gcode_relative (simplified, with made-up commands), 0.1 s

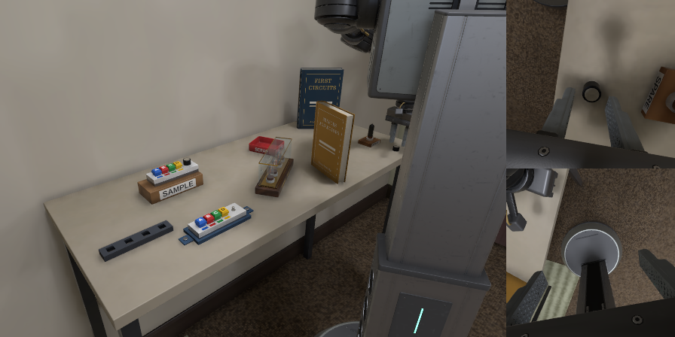R 379 -79 283, 0 0 -100, 0 -100 0, 110. L 521 14 38, 0 0 -100, 55 84 0, 38. Camera -782 213 541, 85 24 -46, 27 -96 0

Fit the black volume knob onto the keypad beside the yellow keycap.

T2 G91 G1 X0.0 Y0.2 Z-7.1
